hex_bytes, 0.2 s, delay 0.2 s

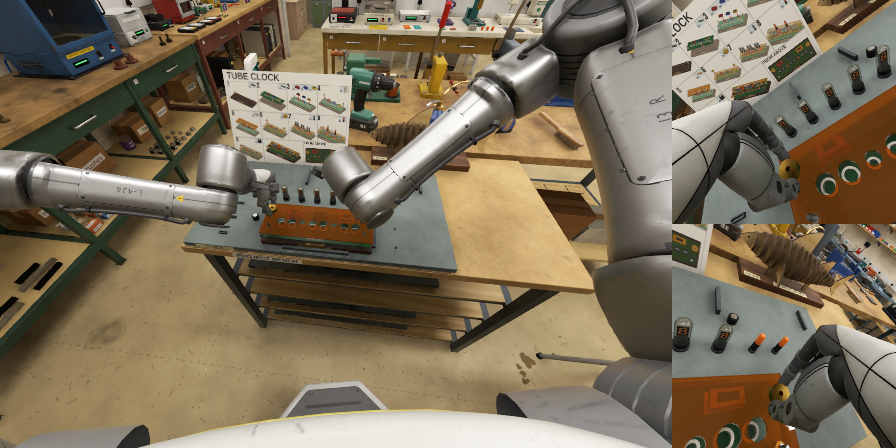R 85 470 425, 0 100 0, 70 0 72, 9, tips 16 33 134, 16 69 136, 7 48 68, -11 46 60. L -177 470 457, 1 100 -1, -8 -1 -100, 13, tips 15 -31 133, 17 -71 135, 7 -49 67, -11 -47 60. Base. Head -4 50. Camera 555, 0 77 64, 100 0 0

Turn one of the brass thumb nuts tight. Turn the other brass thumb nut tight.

8017FB7FE800800800FFF8008008008008008008007F980F8007F88157FC7FD8038068027F3E607FD7F47F780080080080080D84D800809842800800800800800
